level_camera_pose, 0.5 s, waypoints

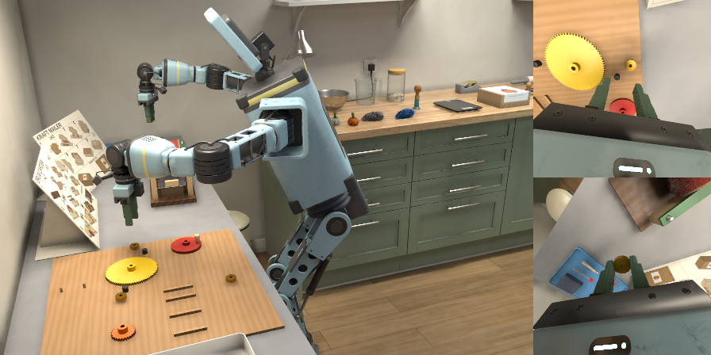R -533 577 2270, 0 100 0, -21 0 -98, 27. L -433 676 1450, 0 100 0, 9 0 100, 41. Base. Camera 1620, -1 36 93, 100 4 0
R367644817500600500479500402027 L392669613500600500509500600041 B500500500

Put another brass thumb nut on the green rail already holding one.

R367644817500600500479500402001 L394673581500600500451500587041
